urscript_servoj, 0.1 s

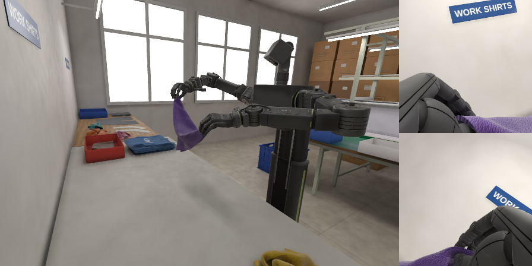R joints 134 63 -131 115 35 -15 74, 589 -191 447, 57 32 -76, 67 36 65, 1, tips 13 36 103, 19 50 106, 4 49 105, -10 43 102, -23 45 92. L joints 81 53 -87 114 14 -37 104, 604 93 343, 46 -56 -69, -85 -4 -53, 0, tips 14 -35 103, 17 -47 105, 3 -48 104, -10 -43 102, -23 -45 92. Torso joints 792. Base. Camera 988 724 514, -49 -84 -24, -87 50 3
servoj([2.3403, 1.0931, -2.2817, 1.9992, 0.6177, -0.2675, 1.2983]) # right
rq_move(253) # right
set_thumb([0.013, 0.036, 0.103]) # right
set_index([0.019, 0.050, 0.106]) # right
set_middle([0.004, 0.049, 0.105]) # right
set_ring([-0.010, 0.043, 0.102]) # right
set_little([-0.023, 0.045, 0.092]) # right
servoj([1.4118, 0.9293, -1.5146, 1.9940, 0.2456, -0.6440, 1.8206]) # left
rq_move(254) # left
set_thumb([0.014, -0.035, 0.103]) # left
set_index([0.017, -0.047, 0.105]) # left
set_middle([0.003, -0.048, 0.104]) # left
set_ring([-0.010, -0.043, 0.102]) # left
set_little([-0.023, -0.045, 0.092]) # left
set_torso([0.792])
set_base([0.000, 0.000, 0.0000])

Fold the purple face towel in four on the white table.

servoj([2.3090, 1.1156, -2.2878, 1.9859, 0.6591, -0.2551, 1.2243]) # right
rq_move(255) # right
set_thumb([0.015, 0.051, 0.096]) # right
set_index([0.017, 0.037, 0.101]) # right
set_middle([0.004, 0.042, 0.102]) # right
set_ring([-0.010, 0.044, 0.102]) # right
servoj([1.5712, 0.8847, -1.6003, 2.0173, 0.3969, -0.7785, 1.6420]) # left
rq_move(255) # left
set_thumb([0.015, -0.050, 0.096]) # left
set_index([0.017, -0.038, 0.101]) # left
set_middle([0.004, -0.045, 0.103]) # left
set_ring([-0.010, -0.044, 0.102]) # left
